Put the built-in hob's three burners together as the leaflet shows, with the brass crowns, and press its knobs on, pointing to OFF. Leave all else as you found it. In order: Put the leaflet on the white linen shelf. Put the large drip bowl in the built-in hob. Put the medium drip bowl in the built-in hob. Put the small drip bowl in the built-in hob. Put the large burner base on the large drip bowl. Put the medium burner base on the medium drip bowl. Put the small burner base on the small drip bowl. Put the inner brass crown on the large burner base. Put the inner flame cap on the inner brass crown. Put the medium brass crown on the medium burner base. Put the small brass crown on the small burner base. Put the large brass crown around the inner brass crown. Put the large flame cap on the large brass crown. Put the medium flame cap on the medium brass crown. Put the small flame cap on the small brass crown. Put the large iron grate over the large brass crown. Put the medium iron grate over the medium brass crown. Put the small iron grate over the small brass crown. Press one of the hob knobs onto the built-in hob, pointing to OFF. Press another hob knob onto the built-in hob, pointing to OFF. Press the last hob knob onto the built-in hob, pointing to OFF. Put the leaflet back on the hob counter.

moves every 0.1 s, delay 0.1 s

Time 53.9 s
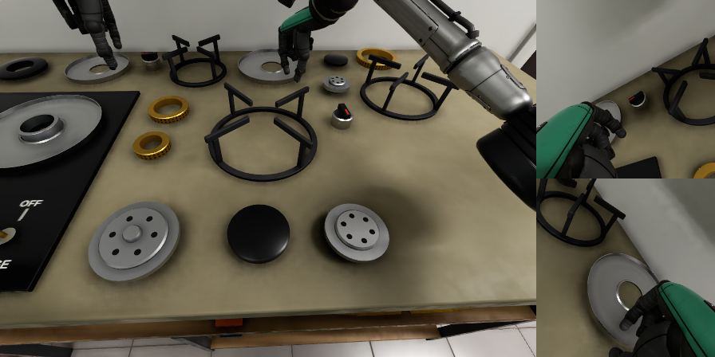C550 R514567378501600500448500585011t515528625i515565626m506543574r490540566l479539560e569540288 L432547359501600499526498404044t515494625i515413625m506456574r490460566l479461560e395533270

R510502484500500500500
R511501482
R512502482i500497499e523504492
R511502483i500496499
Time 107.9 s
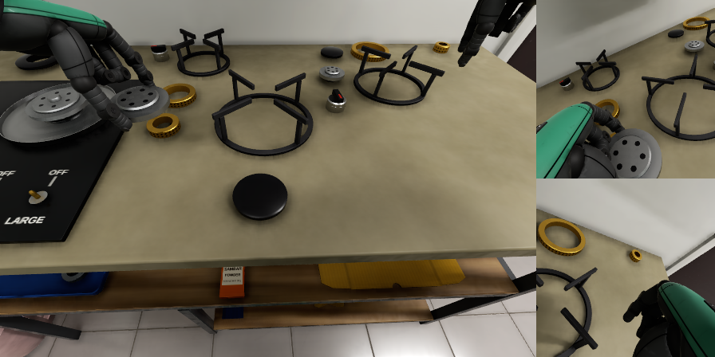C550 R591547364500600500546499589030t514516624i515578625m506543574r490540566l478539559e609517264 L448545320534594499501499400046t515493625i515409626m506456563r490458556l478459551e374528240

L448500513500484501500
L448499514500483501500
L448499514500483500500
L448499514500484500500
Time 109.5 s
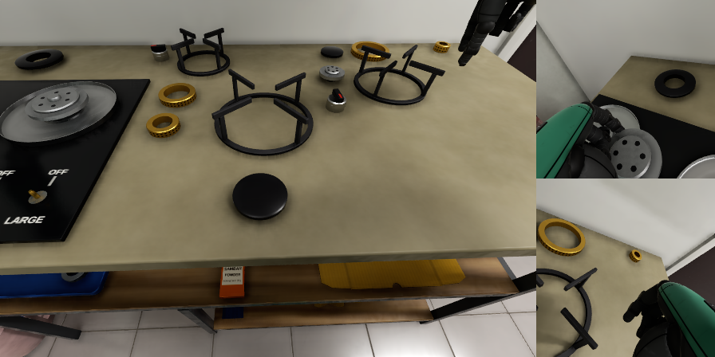C550 R591547364500600501546499589030t514516624i515578625m506543574r490540566l478539559e609517264 L360545346520595526582499443046t515493625i515409625m506456563r490458556l478459551e374528237

L451499514501483501500
L454498514501484501500e511493527
L462498512501488501500
L473497509501491501500
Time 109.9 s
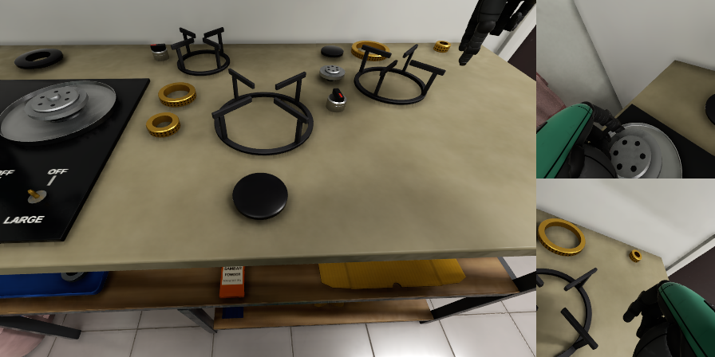C550 R591546364500600500546499589030t514516624i515578625m506543574r490540566l478539559e609516263 L340545351513594530593499463046t515493625i515409625m506456563r490458556l478459551e378525248

L486498504500495501500
hold
hold
L501499501501500501500
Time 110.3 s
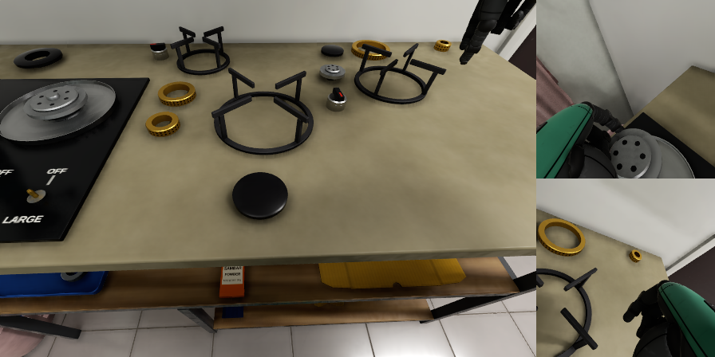C550 R591546364500600501546499589030t514516624i515578625m506543574r490540566l478539559e609516264 L337545352511595530594499467046t515493625i515409626m506456563r490458556l478459551e380524251

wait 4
L501498499
hold
hold
L501499500
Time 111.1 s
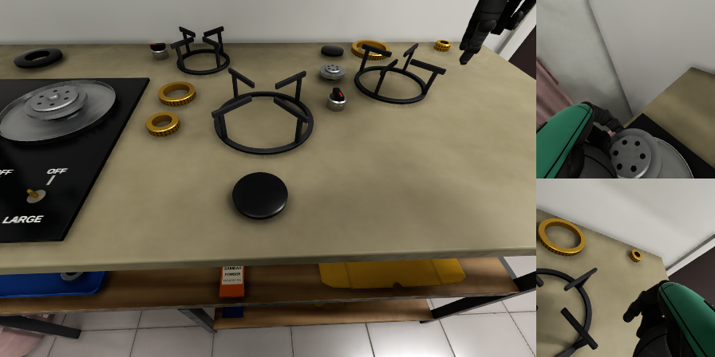C550 R591546364500600500546499589030t514516624i515578625m506543574r490540566l478539559e609516264 L337545353511594531594500467046t515493625i515409626m506456563r490458556l478459551e379524250

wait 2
L501508497500500499500
L501518495501500499500
L501527494502500499500
L502531494502500499500
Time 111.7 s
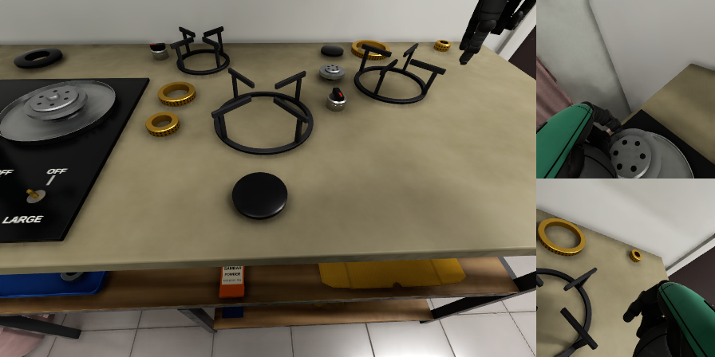C550 R591546364500600500546499589030t514516624i515578625m506543574r490540566l478539559e609516264 L337550351512594532594500467046t515493625i515409625m506456563r490458556l478459551e377527246

L501528495501500499500
L500521497
L500515499
L501512500
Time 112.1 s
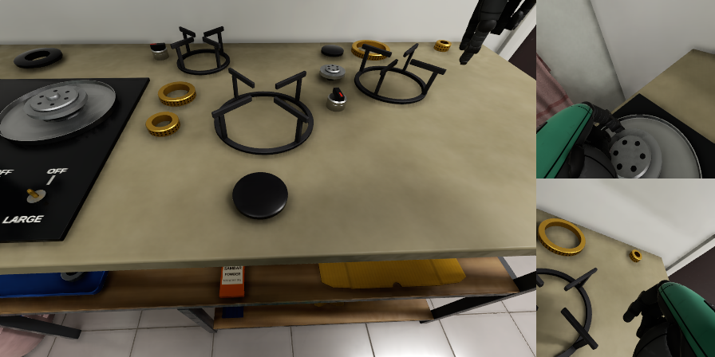C550 R591546364500600500546499589030t514516624i515578625m506543574r490540566l478539559e609516264 L338561350513594533594499467046t515493625i515409625m506456563r490458556l478459551e376530243

L500507500
hold
hold
hold
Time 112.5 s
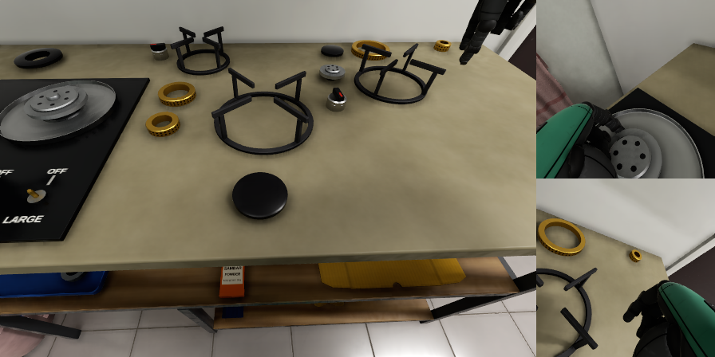C550 R591546364500600500546499589030t514516624i515578625m506543574r490540566l478539559e609516264 L338564350513594533594499467046t515493625i515409625m506456563r490458556l478459551e375531243

hold
Lt500478498i502524499m500499499r499499499l500499500
Lt500489500i501512501
L500499500t501500500i499500500m500501500r500501500l500501500
Lt500501500i499499500m500501501r501501501l500501500
Lt500501500i500499500
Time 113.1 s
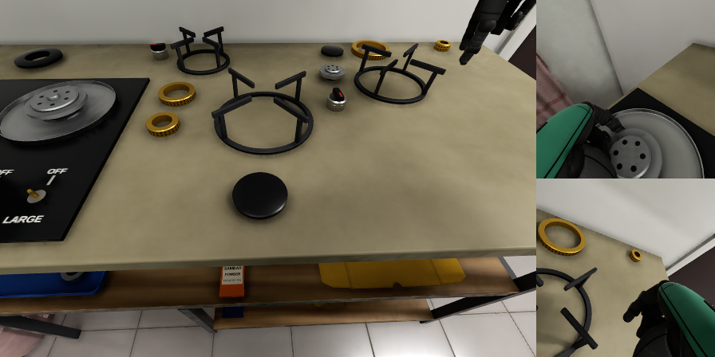C550 R591546364500600500546499589030t514516624i515578625m506543574r490540566l478539559e609516264 L338564350513594533594499467048t515495625i514407625m506456563r490458556l478459551e376531243

Lt500502500i501498500
Lt500502500i500498500
L501493499t500509500i500494500m500501504r500501502l500500502
L502481499t500508500i500496500m500500506r500503503l501501503
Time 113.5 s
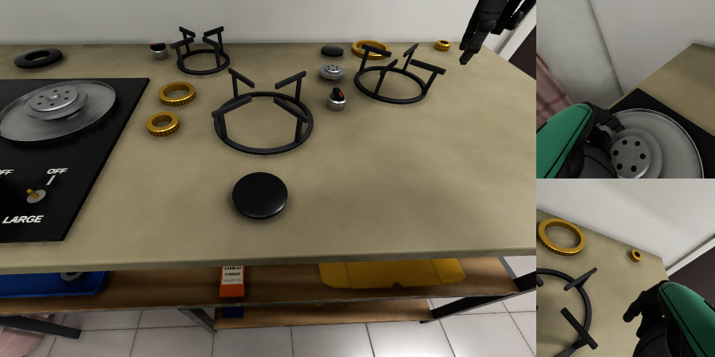C550 R591546364500600500546499589030t514516624i515578625m506543574r490540566l478539559e609516264 L338563350513594533594499467054t515499625i515404626m506456564r491458557l478459552e376531243

L508470500500502500500t500498500i500504500m500500510r499501509l501502508
L519463502500505500500t500496500i500505500
L533467504500508500500i500504500e501491500
L545479505500511500500e499493497
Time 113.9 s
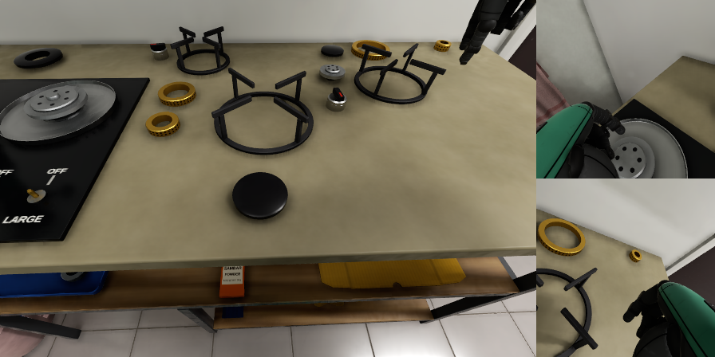C550 R591547364500600500546499589030t514516624i515578625m506543574r490540566l478539559e609517264 L346550351515594532592499461052t514499625i515407626m506456574r490460566l479461559e376528244

L551491506500513500500t501496500i501505500r500500499
L553499506499514499500t501500500i500501500r500501500
L555499507500514499500t500497500i500504500
L555499506500514500500t500488500i500512500m500500498r500500498l501499498
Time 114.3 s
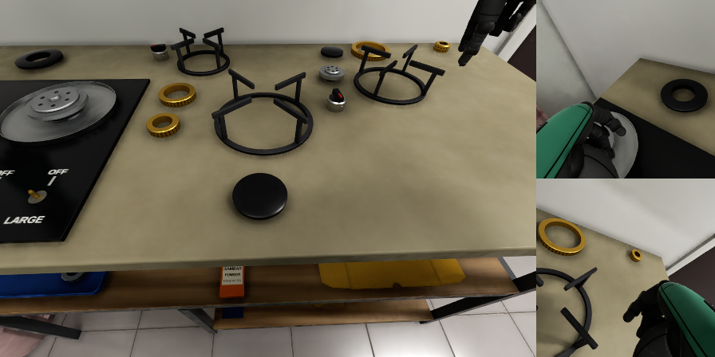C550 R591547364500600500546499589030t514516624i515578625m506543574r490540566l478539559e609516264 L369547353521594529583499444049t515497625i515409626m506456574r490460566l478461560e376528243

L554499505500513500500t500498500i500502500m500501500r500499500l501500500
L554500506500513499500t500503500i500496500m500500501r500500501e503498507
L554500507500514499500l500500501
L555499507499514500500
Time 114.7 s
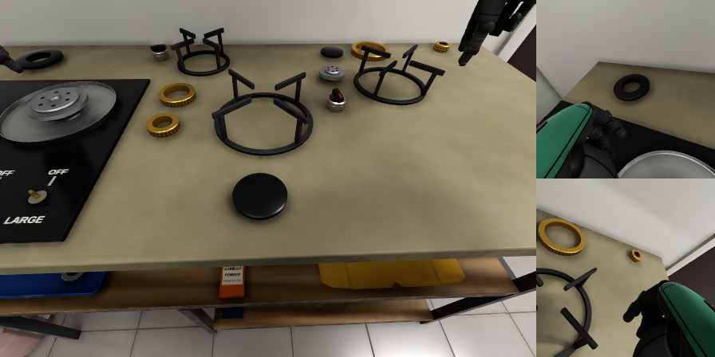C550 R591547364500600500546499589030t514516624i515578625m506543574r490540566l478539559e609516264 L392547356526594524570499428047t515496625i515410626m506456574r490460566l479461559e377528246

L555500506499514500500
L554500506500514500500
L554499506500514500500
L554499506500513500500e512497519
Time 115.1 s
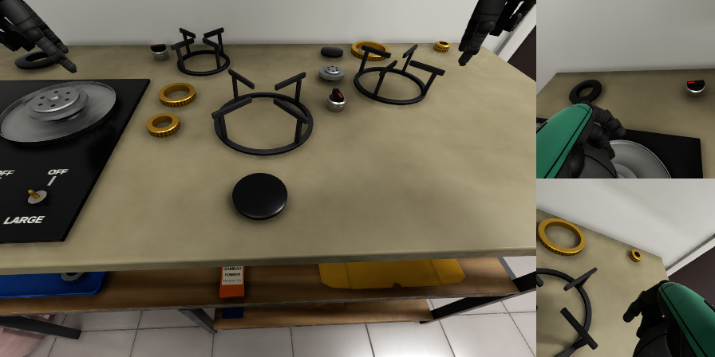C550 R591546364500600500546499589030t514516624i515578625m506543574r490540566l478539559e609516264 L416547358530594517554499416049t515497625i515410626m506456575r490460566l479461560e381528254

L555499506500513500500e513496519
L555499506500514500500e516498522
L555500506500514500500e517500522
L554499507501513499500e519499522
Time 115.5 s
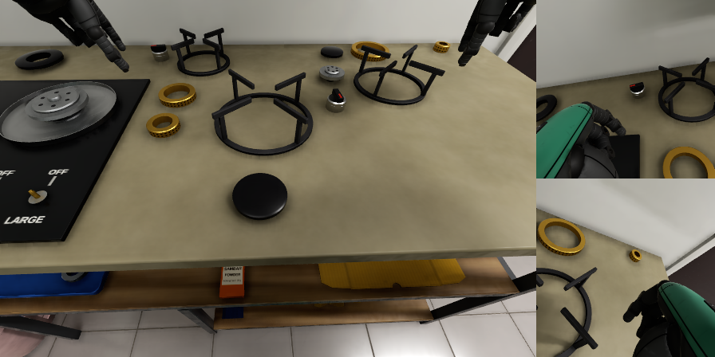C550 R591546364500600500546499589030t514516624i515578625m506543574r490540566l478539559e609516264 L440547360533594511535498407049t515497625i515410626m506456575r490460566l479461560e388527263

L554499506500513500500
L554499506500513500500
L554500506500513500500
L553500506501513500500
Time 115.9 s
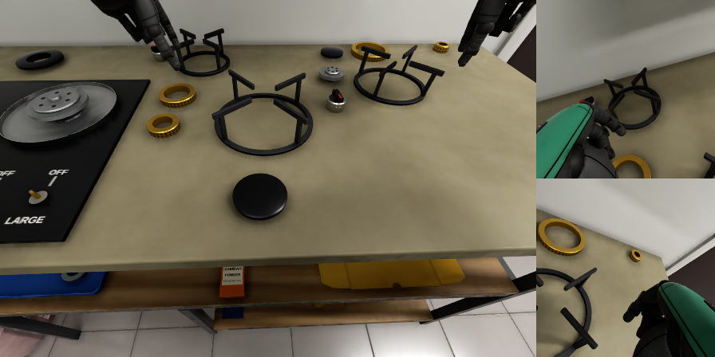C550 R591547364500600500546499589030t514516624i515578625m506543574r490540566l478539559e609517264 L463548363534594504516498401049t515497625i515410626m506456575r490460566l479461560e398528273

L546500505501511500500e524497517
L535499504500509499500e520496513
L522498502500506499500
L509499500
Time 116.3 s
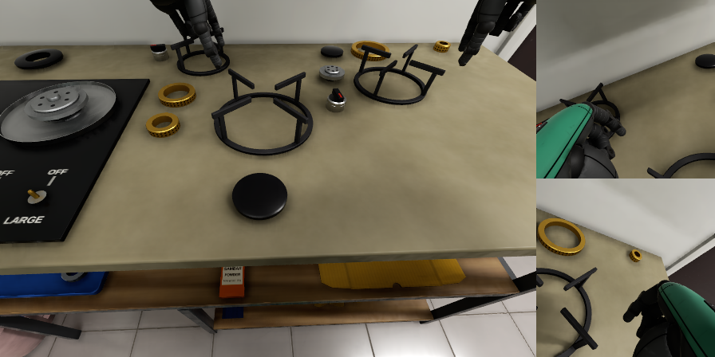C550 R591547364500600500546499589030t514516624i515578625m506543574r490540566l478539559e609516264 L479547364535594499503498400049t515497625i515410626m506456575r490460566l479461560e407526279

hold
L499500500
hold
B501497500
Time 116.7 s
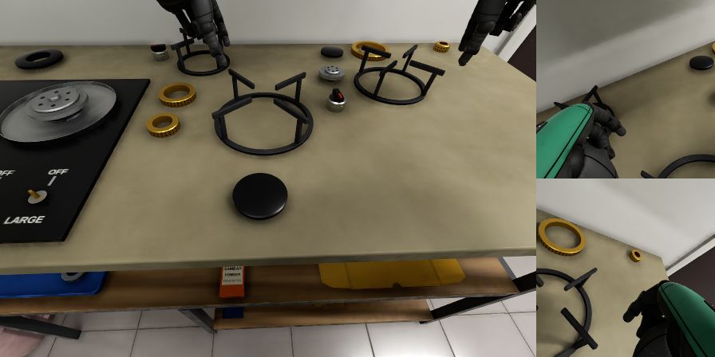C550 R591546364500600500546499589030t514516624i515578625m506543574r490540566l478539559e609516264 L479548364535594499502498400049t515497625i515410626m506456575r490460566l479461560e407527279

B504488500
B508475500
L504500501500500501500 B512462500
B515452500
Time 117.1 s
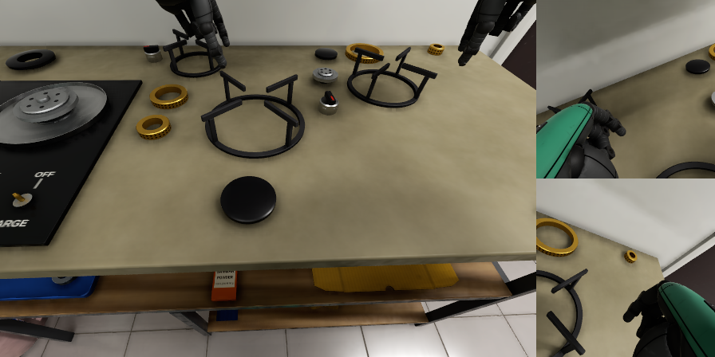C550 R591546364501600501546499589030t514516624i515578625m506543574r490540566l478539559e610517264 L479548364535594500502499400049t515497625i515410626m506456575r490460566l479461560e408527279

B517445500
B518442500
B518442500
B518445501
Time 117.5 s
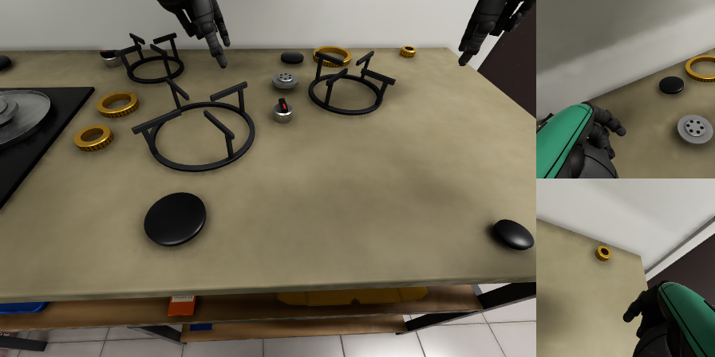C550 R591547364500600500546499589030t514516624i515578625m506543574r490540566l478539559e609516264 L479547364534594499502498400049t515497625i515410626m506456575r490460566l479461560e407526279

B516451501
B513460500
B508471499
B504484500
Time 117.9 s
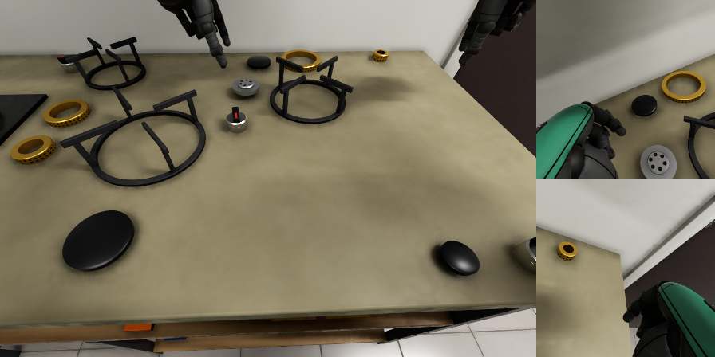C550 R591547364500600500546500589030t514516624i515578625m506543574r490540566l478539559e608516263 L479548364534594499502498400049t515497625i515410626m506456575r490460566l479461560e407526279

hold
L496499498
hold
hold
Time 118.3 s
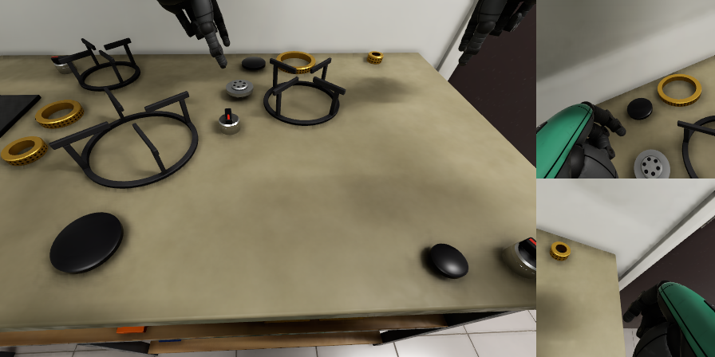C550 R591546364501600501546499589030t514516624i515578625m506543574r490540566l478539559e610517264 L479548364535594500503499400049t515497625i515410626m506456575r490460566l479461560e408526279

hold
hold
hold
hold
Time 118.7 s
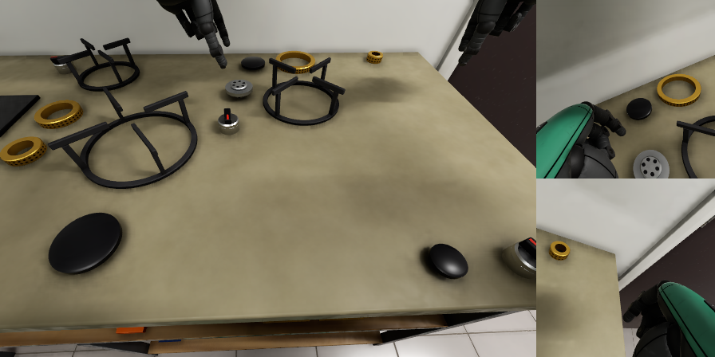C550 R591547364500600500546499589030t514516624i515578625m506543574r490540566l478539559e609516264 L479548364535594499502498400049t515497625i515410626m506456575r490460566l479461560e407526279

hold
hold
L505510502
L509521504
L512532505500500501500
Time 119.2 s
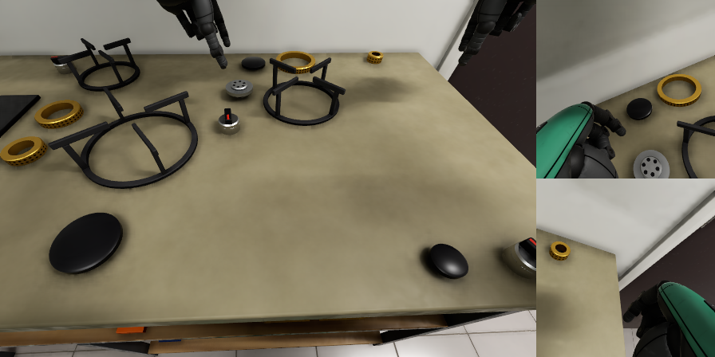C550 R591546364500600501546499589030t514516624i515578625m506543574r490540566l478539559e609517264 L481551365535594499502498400049t515497625i515410626m506456575r490460566l479461560e408528280

L511537505i500501500
L507534503t500497500i500503500
L502526501
L500514499i500503500
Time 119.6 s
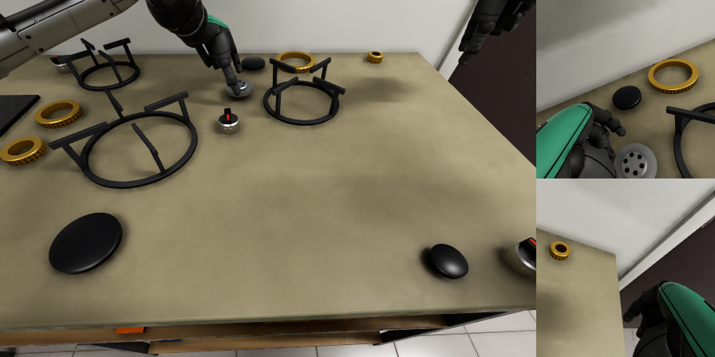C550 R591547364500600500546499589030t514516624i515578625m506543574r490540566l478539559e609516264 L484565366534594499502498400047t515496625i515411626m506456575r490460566l479461560e410534280

Lt500498500i500503500
Lt500498500i500503500
Lt500498500i500504500
Lt500498500
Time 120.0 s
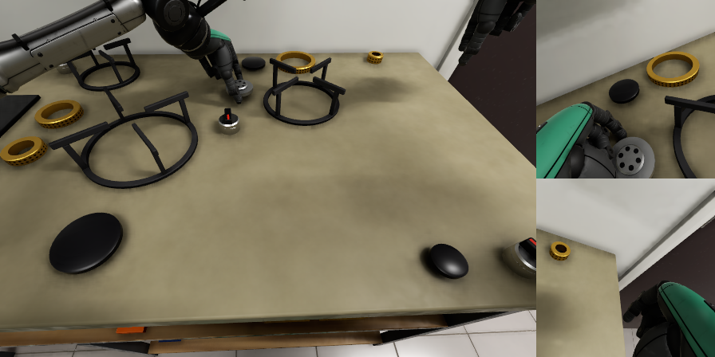C550 R591546364500600500546499589030t514516624i515578625m506543574r490540566l478539559e609516264 L484567366534594499502499400043t515493625i515415626m506456575r490460566l479461560e410535280

Lt500498500i500504500
Lt500498500i500504500
Lt500497500i500504500
Li500505500
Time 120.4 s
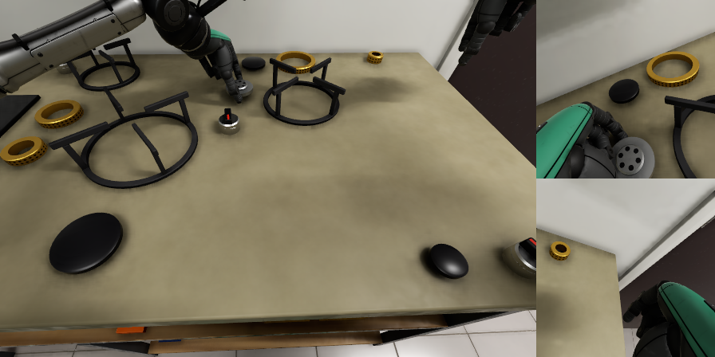C550 R591547364500600500546499589030t514516624i515578625m506543574r490540566l478539559e609516264 L484567366534594499503498400037t515491625i515420626m506456575r490460566l479461560e410535280

Lt500497500i500501500
Li500505499m500500499r500500499
Lt501488499i501513498m500500497r500500497l500500498
Lt501480498i502521496
Lt501479497i502521496m500500497r500500497l501500497
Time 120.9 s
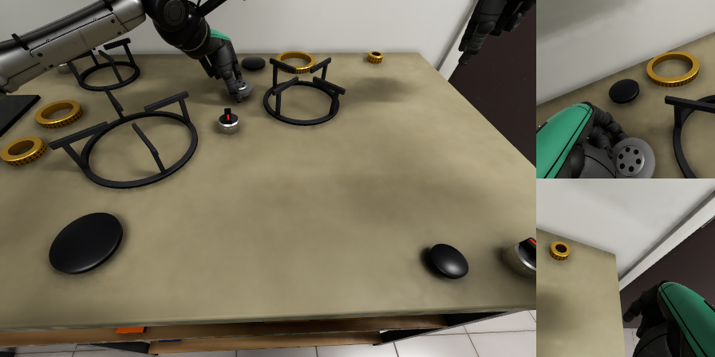C550 R591547364500600500546499589030t514516624i515578625m506543574r490540566l478539559e609516264 L484567366534594499503498400035t515489625i515423625m506456572r490460564l479461558e410535280

Lt501477496i502523495m500500497r500500497
Lm500500497r500500497l501499498
R500499500t500497500i500502500 Lm500500497r500500497l501500498
R498499505501503503500 L500497500m500500497r500500497l500500498
R496500511503506506500 L500494500e500494500
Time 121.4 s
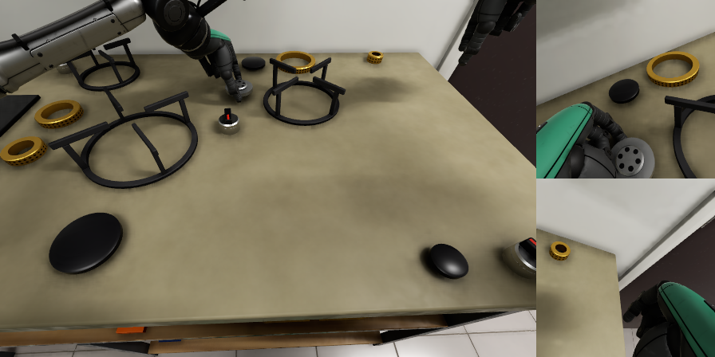C550 R591546365500600501547499589031t514515624i515579625m506543574r490540566l478539559e609516264 L484567366534594499503498400034t515489624i514423625m506456568r490460561l479460555e410535280

R493500518505508508500 L500493500m500500497r500499497l500500498
R492499523507510510500 L499491500
R491500525508512511500 L500485499m500500497l500499498
R490500525508513511500 L500477500
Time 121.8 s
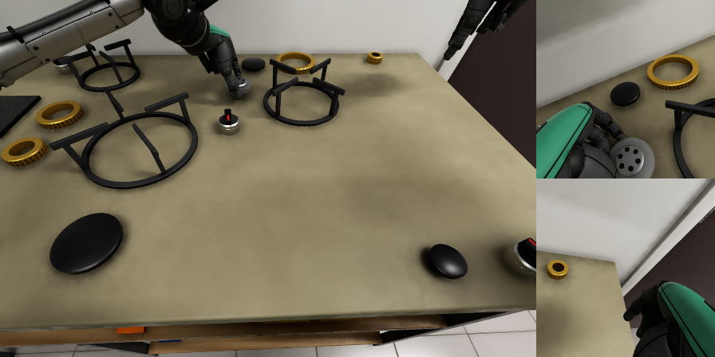C550 R587547373487599509558500582033t514513624i515580625m506543574r490540566l478539559e604517269 L484564366534594499503498400034t515489624i514423625m506456565r490460558l479460553e410533280

R490500525509513511500 L500468499m500499498r500499499
R490500525510512510500 L500462499
R491500524511512509500 L501465499r500498499l500499499
R490501524511513509500 L500474500
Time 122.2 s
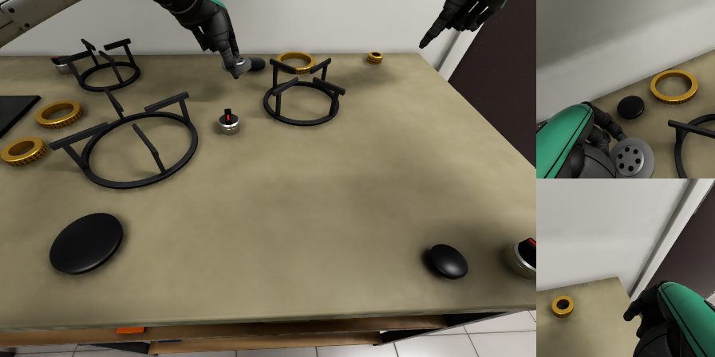C550 R582547385476593526572500570033t514513624i515580625m506543574r490540566l478539559e599519274 L484550366534594500502499400035t515489624i514423625m506455563r490459557l478459552e412527281

R490501524510512509500 L500486500
R490501523510511508500e486502511
R492500519509510506500e488500508 Le498497499
R494499513507507504500
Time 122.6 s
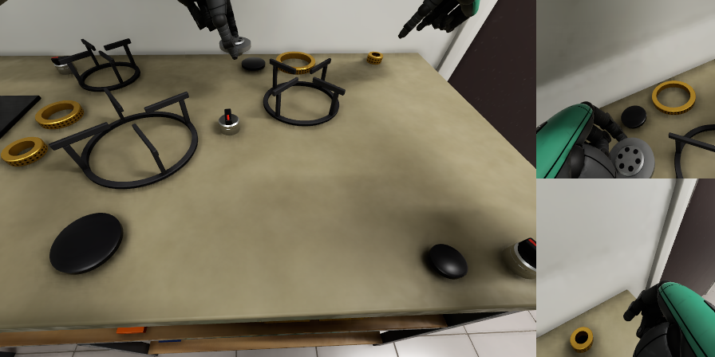C550 R578547396471585544583500556033t514513624i515580625m506543574r490540566l478539559e593520279 L484545366534594499502498400035t515489624i514423625m506455563r490458556l478459551e413525282

R497498506504504502500
R499499501
R500500500 Lt500478497
hold
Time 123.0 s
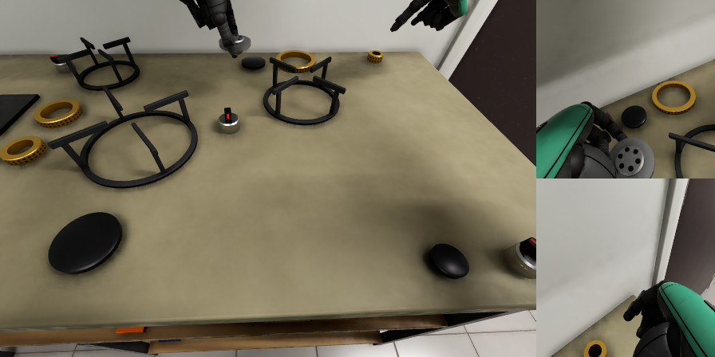C550 R577546399471582550586499552033t514513624i515580625m506543574r490540566l478539559e592520280 L484545366534594499502499400035t515489624i514423625m506455563r490458556l478459551e413524281

hold
hold
R497506504
R494514511
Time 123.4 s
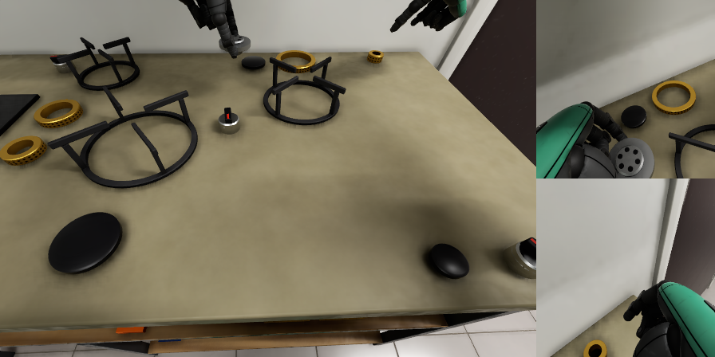C550 R577547399471582550586499552033t514513624i515580625m506543574r490540566l478539559e591521280 L484545366534594499502498400035t514489624i514423625m506455563r490458556l478459551e413524281

R490523518
R488529521
R489532517
R493532512t500504500i500497500
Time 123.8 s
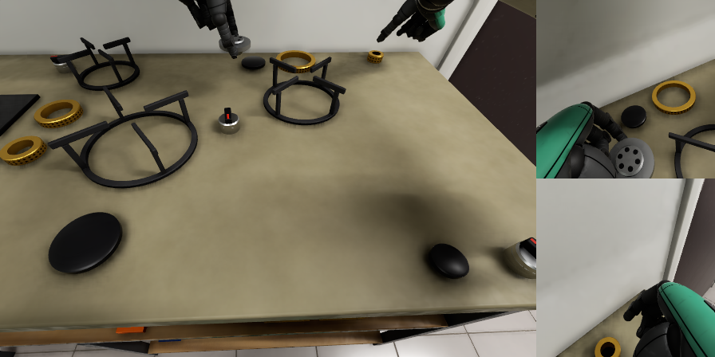C550 R572557406471582549585499552033t514513624i515580625m506543574r490540566l478539559e581526286 L484545366534594499502498400035t514489624i514423625m506455563r490458556l478459551e413524281

R497527506t500506500i500495500
R499520501i500495500 L500499499
R500511499t500505500i500495500
Rt500504500i500495500
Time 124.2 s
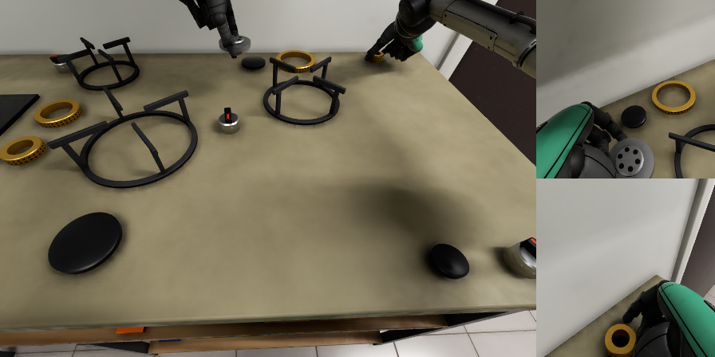C550 R571568408471582549585499552026t515518624i515576625m506543574r490540566l478539559e578530287 L484545366534594499502499400035t514489624i514423625m506455563r490458556l478459551e412524281

Rt500504500i500495500
Rt500504500i500495500
Rt500505500i500494500
Rt499505500i500494500
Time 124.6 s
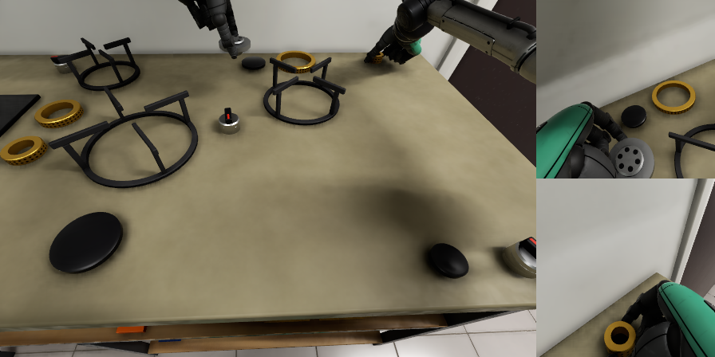C550 R571568409471582550585499552021t516521625i515572626m506543574r490540566l478539559e578530287 L484545366534594499502499400035t514489624i514423625m506455563r490458556l478459551e413525282

Rt499502499i500497499
Rt500510498i501490498m500500499r500500499l501500499
Rt501517496i502482495m500500497r500500497l501500497
R500501500t501523494i503478493
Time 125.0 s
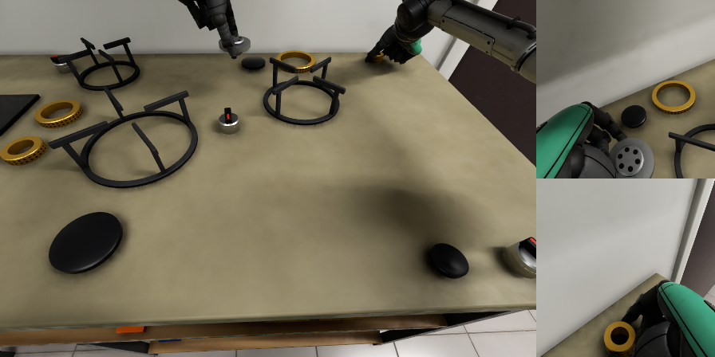C550 R571568409471582550585499552019t516522624i515570626m506543573r490540566l479539559e578530287 L484545366534594499502498400035t514489624i514423625m506455563r490458556l478459551e413525281

Rm500500497r500500497
Rt501523494i503479494m500500497r500500497l500500498
Rm500500497l500500498
Rm500500497r500500497l500501498
Rt501522494m500500497r500500497l501501498
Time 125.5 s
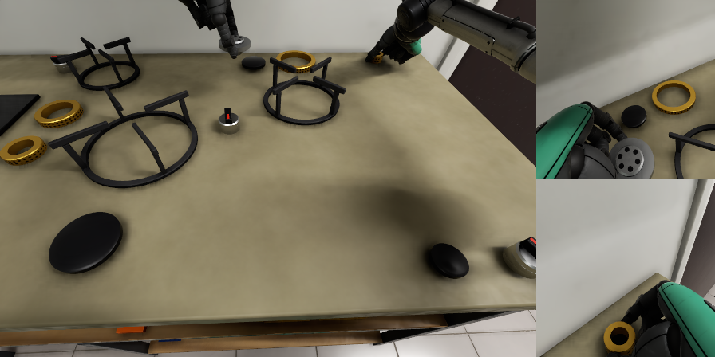C550 R571568409471582549585499552018t516523624i516568625m506543567r491540560l479540554e578530287 L484545366534594499502499400035t514489624i514423625m506455563r490458556l478459551e413524281

hold
Rm500500497r499501497l500501498 L498500499
R500498500 L490500495500497500500
R500495500 L480500490500493500500
R500492500t501519495i502482495m500501498r500501499l500501499 L469499484500490500500
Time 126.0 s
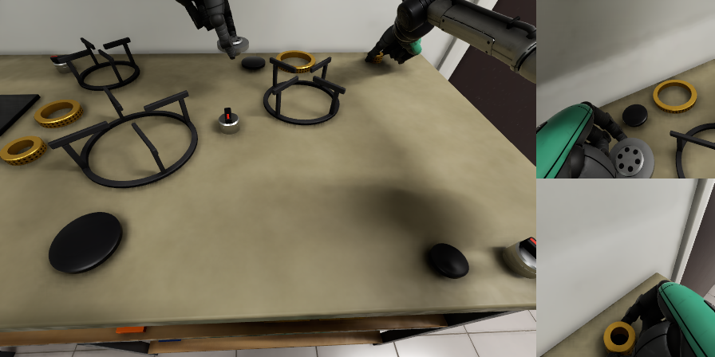C550 R571568408471582549585499552018t515523624i516569626m506543564r490541557l479541552e578530287 L481545365534594501506499400035t514489624i514423625m506455563r490458556l478459551e408525279

R500487499t502512498i501488497 L460499479500488500500
R500477499t502510498i501490498m500501499r500501499e499488500 L456498476500486500500
R500468498500499500500r500501499e500483499 L454499475500485500500
R501459491500496500500t502513497i502488497r500502499 L454499476500485500500
